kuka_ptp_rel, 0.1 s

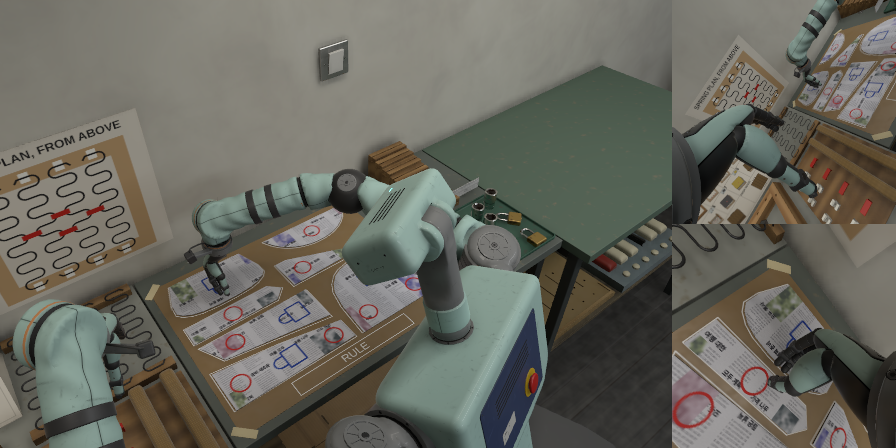R joints 117 28 -103 51 138 -88 88, 647 -31 850, -48 19 -86, 81 -27 -51, 15, tips 12 26 105, 18 53 106, 3 53 106. L joints 104 102 -45 100 154 -106 29, 466 330 1141, 0 0 -100, -77 64 0, 81, tips 13 10 103, 18 -89 104, 3 -90 105. Torso joints 129. Base. Camera -69 554 1800, 43 -63 -65, -84 -54 -3

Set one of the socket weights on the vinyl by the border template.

R: PTP_REL {A1 1.11, A2 0.20, A3 0.61, A4 -0.54, A5 1.17, A6 -2.02, A7 0.41}
R: GRIP(15.5)
